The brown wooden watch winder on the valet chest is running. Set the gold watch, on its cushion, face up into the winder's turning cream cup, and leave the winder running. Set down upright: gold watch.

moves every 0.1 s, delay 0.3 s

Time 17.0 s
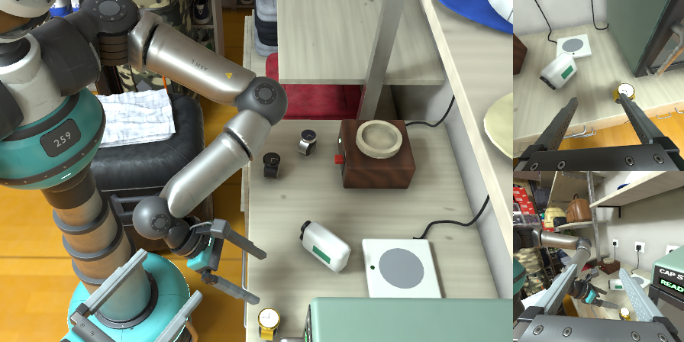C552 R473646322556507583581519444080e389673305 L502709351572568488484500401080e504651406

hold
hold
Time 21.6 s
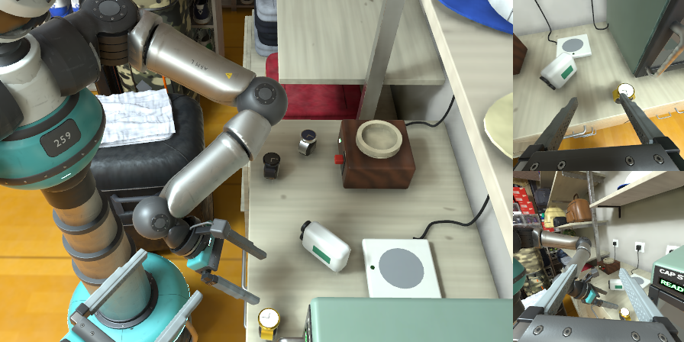C552 R473646322556507583581519444080e389673305 L502709351572568488484500401080e504651406

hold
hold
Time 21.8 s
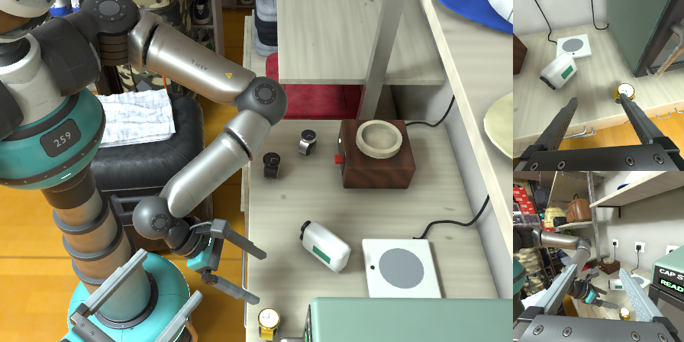C552 R473646322556507583581519444080e389673305 L502709351572568488484500401080e504651406

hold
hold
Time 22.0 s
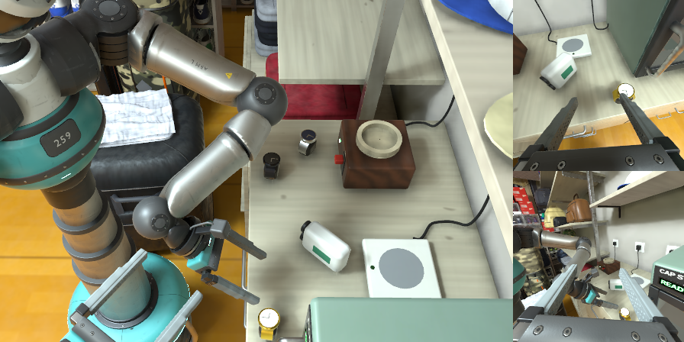C552 R473646322556507583581519444080e389673305 L502709350572568488484500401080e504651406

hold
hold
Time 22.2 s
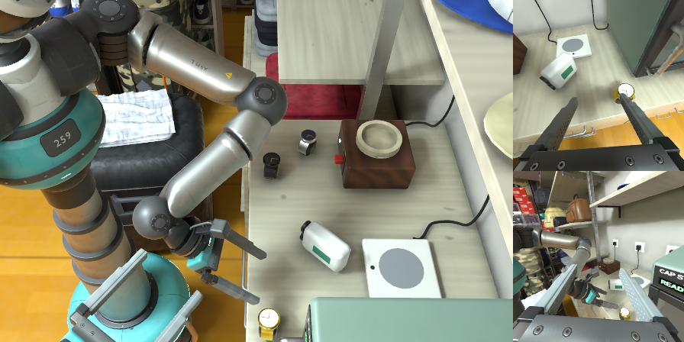C552 R473646322556507583581519444080e389673305 L502709351572568488484500401080e504651406

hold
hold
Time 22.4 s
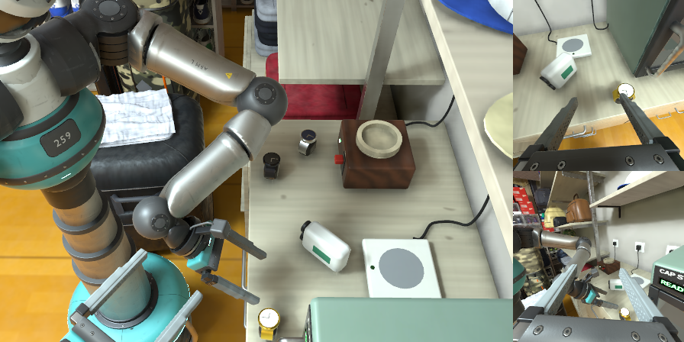C552 R473646322556507583581519444080e389673305 L502709350572568488484500401080e504651406

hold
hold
